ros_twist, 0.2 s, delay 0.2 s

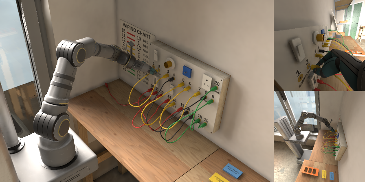R 621 82 265, 78 0 -62, 0 -100 0, 0, tips 13 31 104, 13 49 106, 6 38 53. Base. Camera -215 -812 993, 52 64 -57, 77 -63 0

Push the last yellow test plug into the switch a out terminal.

twist: {linear: {x: 0.028, y: 0.001, z: 0.003}, angular: {x: 0.00, y: 0.00, z: 0.00}}
gripper: {position: 0.000}
thumb: {thumb_x: 0.001, thumb_y: 0.005, thumb_z: -0.003}
index: {index_x: 0.000, index_y: -0.005, index_z: -0.002}
middle: {middle_x: 0.000, middle_y: 0.000, middle_z: 0.000}
cmd_vel: {linear: {x: 0.000, y: 0.000}, angular: {z: 0.00}}
